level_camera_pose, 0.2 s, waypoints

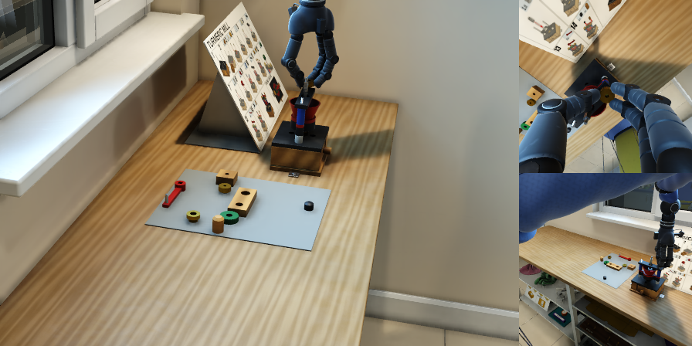R 151 620 1874, 3 100 2, 88 -4 48, 15, tips 0 -20 176, 15 18 178, -15 18 177. Base. Camera 814, 2 42 91, 100 -6 0
R538655719503600502588496548015t500500500i500500500m500500500 B500500500

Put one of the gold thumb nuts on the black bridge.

R538656719504600502588496548000t500509497i500493497m500493497
